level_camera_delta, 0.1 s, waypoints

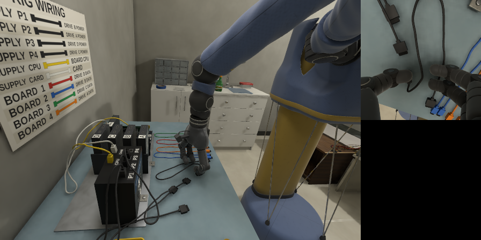R 76 409 489, 0 100 -1, -43 1 90, 30, tips 0 -27 160, 15 25 160, -15 25 160. Base. Camera 1231, 3 41 91, 100 -7 0

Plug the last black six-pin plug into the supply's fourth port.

R500500500500500500505t500498499i500502500m500502500 B500500500
